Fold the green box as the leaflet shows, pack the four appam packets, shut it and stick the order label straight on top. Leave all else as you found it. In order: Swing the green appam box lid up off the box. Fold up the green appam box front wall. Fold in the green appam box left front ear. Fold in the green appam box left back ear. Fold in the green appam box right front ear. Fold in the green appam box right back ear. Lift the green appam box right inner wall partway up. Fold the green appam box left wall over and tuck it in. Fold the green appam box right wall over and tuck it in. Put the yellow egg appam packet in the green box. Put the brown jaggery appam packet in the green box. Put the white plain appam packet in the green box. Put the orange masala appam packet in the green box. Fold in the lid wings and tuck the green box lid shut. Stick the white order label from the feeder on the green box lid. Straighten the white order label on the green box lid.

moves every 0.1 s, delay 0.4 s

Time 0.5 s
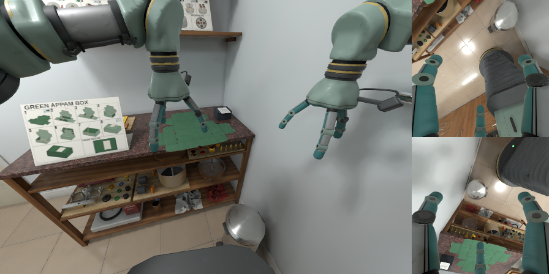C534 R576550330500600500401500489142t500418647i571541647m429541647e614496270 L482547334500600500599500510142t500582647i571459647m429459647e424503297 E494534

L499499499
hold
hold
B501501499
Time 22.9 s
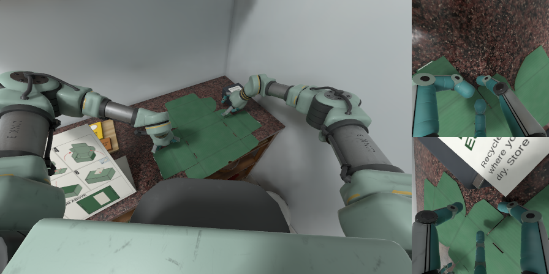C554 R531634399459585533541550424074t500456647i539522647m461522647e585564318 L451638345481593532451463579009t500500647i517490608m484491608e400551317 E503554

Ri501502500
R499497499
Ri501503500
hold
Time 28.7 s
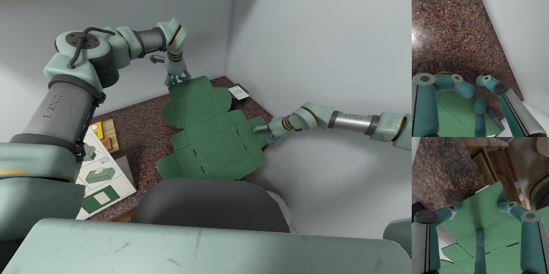C554 R574637358477589540446522419073t500455647i538522647m461522647e630557286 L463597408481593533455462581009t500500646i517490608m484491608e437537329 E503554

hold
Rt500501500
hold
L501500496
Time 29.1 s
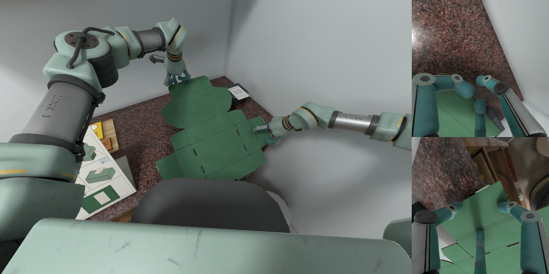C554 R574637358477589540446522419073t500455647i538522647m462523647e630556285 L463597408481593533455462581009t500500646i517490608m484491608e437537329 E503554

Rm498500500 L505501491500501500500
L508502487
L509504485
L509502485
Ri503502501 L508498487
L508493489499500499500
L508489491
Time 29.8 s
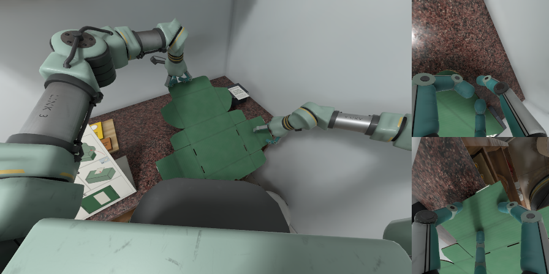C554 R574637358477589540446522419074t500455647i538522647m461523647e630556285 L465598406481593533455462581009t500500646i517490608m484491608e436536329 E503554

Ri504502500 L508487493
L509486493499500499500
L509486493
R498503500501500500500 L509486492498500499500
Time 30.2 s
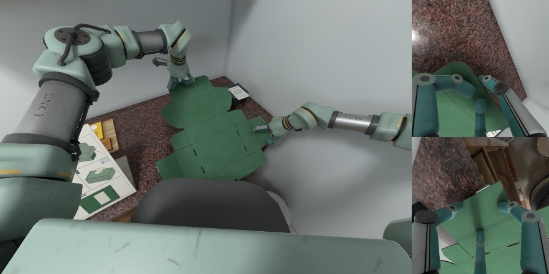C554 R574637358477589540446523419074t500455647i539522647m461523647e630557286 L467597402482593533455462581009t500500647i517490608m484491608e434535328 E503554

L508485492
Rm499500500 L508485493t500499500
Ri504501502 L508485493499500499500
L509486493
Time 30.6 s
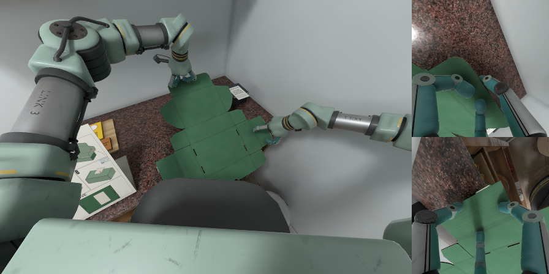C554 R574637358477588540446523419074t500455647i539523646m461523646e630557285 L470593400482593532455464581009t500500647i517490608m484491608e435532328 E503554

R498503498499500499500t500499500 L513484492498500499500
R499505495495501497500m499499501 L520483491497500498500
R498506495492501495500 L528481490495500498500
R498506496489501494500i503503501 L532482488495500497500
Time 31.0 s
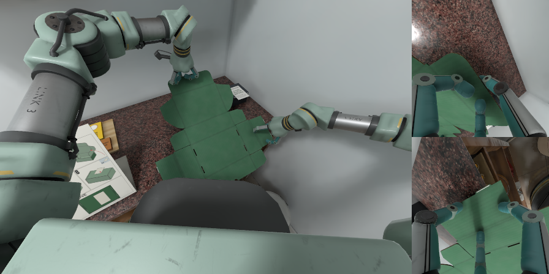C554 R574637358477588541446523419074t500455647i539522646m461523646e630557285 L473589398483594531455465582009t500500647i517490608m484491608e436529328 E503554

R497506499487500493500m501502501 L531482484494500497500
R497507501486500492500t500501500i502503500m502503501 L525483480495500497500
R497507502486499491500m503503501 L519485476494500497500
R497508502486500491500i501502500m503504501 L515488475494501496500t500498499
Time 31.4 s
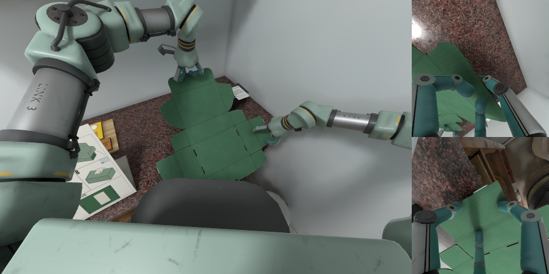C554 R574637357479591536446520419075t500454647i540521647m459520646e630556286 L480584396485595527454469583009t500500647i517490608m484491608e440526327 E503554

R497510502486500491500m504504501 L512493478494500497500
R497511501485500491500i500502500e469495531 L508499483496500497500
R498513501485499491500i499502500 L506504488497500498500
R498514500485499491500m504504501 L504507490
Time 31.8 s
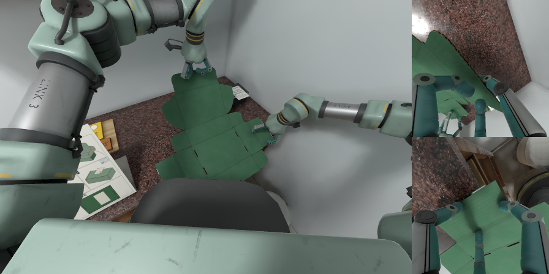C554 R574638358486596523447513416076t500455647i541523647m459521646e624553293 L488579390488597522453475585010t500501647i517490608m484491608e446523326 E503554

R498514499488499492500i498502500m505504500 L509500481496500498500t500497498
Rt500499500 L518488466494500497500
Ri497501501m505504501 L527478451492500496500
Ri496501501m505503501 L532475442491500496500
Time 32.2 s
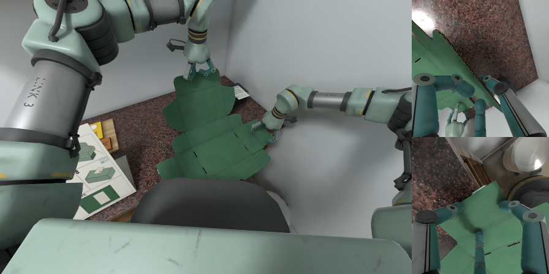C554 R574638359494599509448504415076t500456646i541523646m459522647e617550302 L491579385491598517453480586010t500501647i517490608m484491608e445521326 E503554

Ri495501501 L534478437492500496500
Ri494501502 L535483435493500496500
Ri493501502m506503501 L533489438493500496500t500499500
L530494444491500496500
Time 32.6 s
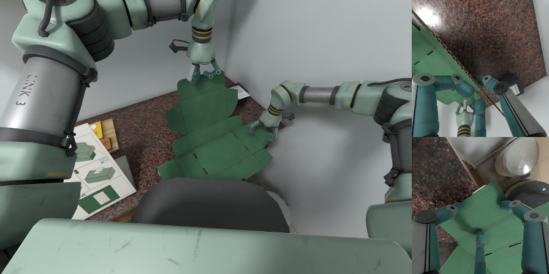C554 R573638359499600501448500415076t500456646i542523646m460522646e611549306 L497575374494599511452487587010t500499646i517490608m484491608e445519325 E503554

Rt500498501i492500501 L524498456488500494500
Rm506504501 L518502468483500491500
Ri491500501 L515506473479500489500
Rm506504501 L515510472477500487500t500497498i500501500
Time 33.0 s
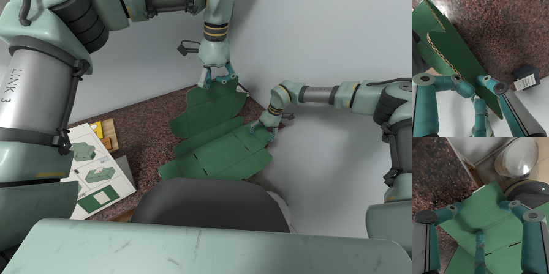C554 R573638360499600500448500415076t500455646i542523646m460522646e610549307 L507570355498600504452495587009t500500647i517490608m484491608e444515324 E503554

L518517468477500487500
Ri490501501m506503501 L519523466477500487500t500498498
L518530467479500488500
L515538471481500489500
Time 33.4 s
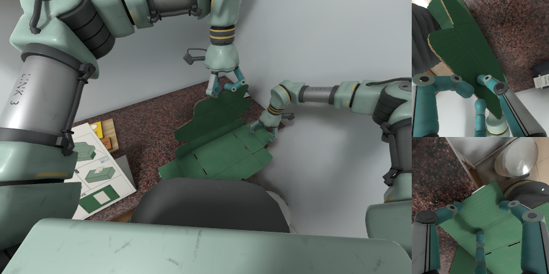C554 R573638360499600500448500415076t500455647i541523647m460523647e610549307 L514571344507599487452515586010t500501647i517490608m484491608e445518325 E503554

Rt500500499i490500500m507503500 L512544476483500491500
Ri489500500 L510548481485500492500t500501501
L507550485487500493500
Rt500501500m507502500 L505552490489500493500t500502502
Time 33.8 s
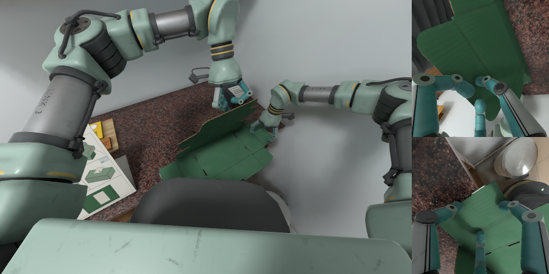C554 R573638359499600500448500415076t500454647i541523647m460523647e610549307 L520578333520591464456541580011t500498645i517491608m484491608e443531329 E503554

L502553494490500494500
Ri489500500 L501554497491500495500t500502502
L500544499493500496500t500502501
L500528499
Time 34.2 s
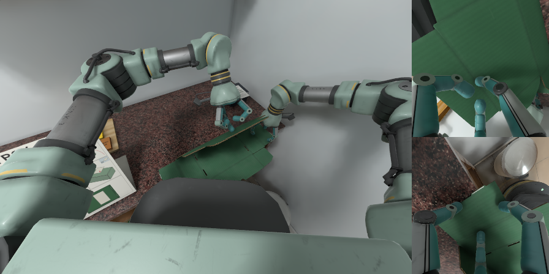C554 R574638359499600500448499415076t500454646i540523647m461524647e610549307 L523593326527582450460557572011t500498645i517491608m484491608e442547331 E503554

Ri488501499 L499498501501500500500t500502501
Rm506501500 L498467503506500503500t500502501
L495443508512500507500t500502501
Ri490500500m506500501 L492431514517500509500
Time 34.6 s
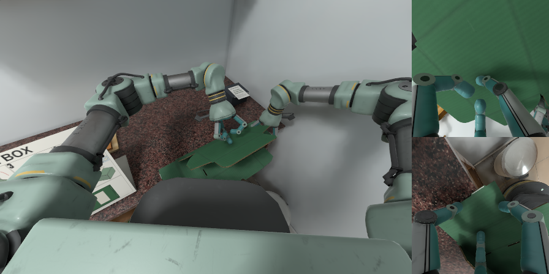C554 R574638359499600500448499415075t500455646i540522647m461523646e610549307 L524608325532575442464566566010t500499647i517491608m484491608e441561330 E503554

Ri492500501 L488429521520500511500
Ri493500501 L484432527523500513500
Ri494500501m505500501 L480437535525500514500t500499499
L477444542529500516500
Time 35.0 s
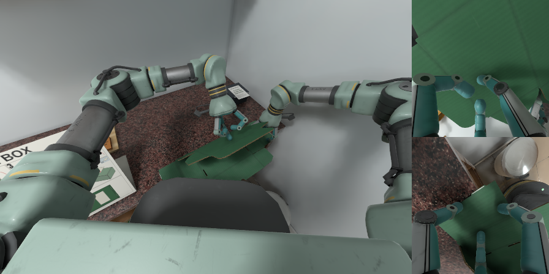C554 R573638359499600500448500415072t500455646i536523646m462524646e610549307 L523600327529580447462560570010t500501648i517491608m484491608e441557330 E503554

Ri495500501 L474451548530500517500
Ri496500501 L471456551530500517500t500499500
R501501497i496500502 L469459554526500515500
R501485497i497500502 L469461555521500512500
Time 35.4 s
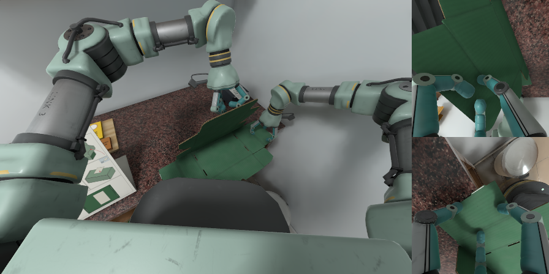C554 R573638359499600500448499415072t500455646i536523646m462523647e610549307 L518580337517594469455535582010t500501647i517491608m484491608e442533329 E503554

R501468497 L474468546514500508500
R500451498i501501500m501499500 L483478528
R498452498i504500499m496499499
R498468497i505500499
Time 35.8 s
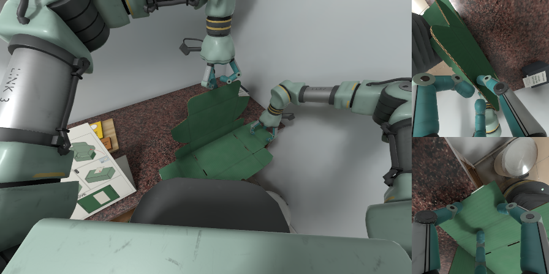C554 R573638359499600500448499415071t500455646i535522647m462523647e610549307 L508566353500600499452501588009t500500647i517491608m484491608e445514323 E503554

L497498499
R499494499m498500500
Ri501500500
hold
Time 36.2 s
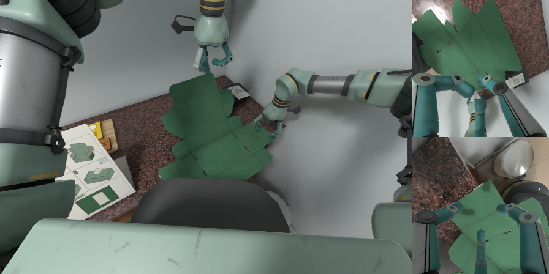C554 R573626358500600500448500414070t500455646i536522647m464522647e612542304 L503559362495600508452491587009t500500647i517491608m484491608e446507319 E503554

hold
hold
hold
R498499499 L499499498
